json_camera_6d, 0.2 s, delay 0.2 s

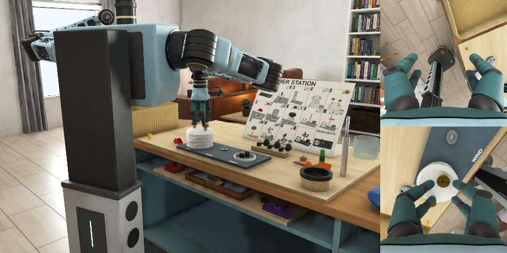R 43 -25 1367, 2 97 24, -31 23 -92, 32, tips 19 -24 131, 19 25 131, -19 24 131, -19 -24 131. L -354 -248 1500, 2 97 24, 94 -10 32, 94, tips 19 55 131, 19 -55 131, -19 -55 131, -19 55 131. Base. Camera 1292, -2 -97 -23
{"right": {"position": [0.043, -0.025, 1.367], "rotation": [0.951, 0.051, -0.304, -0.308, 0.233, -0.923], "gripper": 0.032, "thumb": [0.019, -0.024, 0.131], "index": [0.019, 0.025, 0.131], "middle": [-0.019, 0.024, 0.131], "ring": [-0.019, -0.024, 0.131]}, "left": {"position": [-0.354, -0.248, 1.500], "rotation": [-0.331, -0.216, 0.919, 0.943, -0.098, 0.317], "gripper": 0.094, "thumb": [0.019, 0.055, 0.131], "index": [0.019, -0.055, 0.131], "middle": [-0.019, -0.055, 0.131], "ring": [-0.019, 0.055, 0.131]}, "base": [0.000, 0.000, 0.000]}

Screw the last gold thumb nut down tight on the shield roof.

{"right": {"position": [0.048, -0.020, 1.349], "rotation": [0.699, -0.178, 0.692, 0.715, 0.155, -0.682], "gripper": 0.032, "thumb": [0.019, -0.024, 0.131], "index": [0.019, 0.024, 0.131], "middle": [-0.019, 0.023, 0.130], "ring": [-0.019, -0.023, 0.130]}, "left": {"position": [-0.353, -0.248, 1.500], "rotation": [-0.331, -0.217, 0.918, 0.943, -0.097, 0.317], "gripper": 0.095, "thumb": [0.019, 0.056, 0.131], "index": [0.019, -0.055, 0.130], "middle": [-0.019, -0.055, 0.131], "ring": [-0.019, 0.055, 0.131]}, "base": [0.000, 0.000, 0.000]}
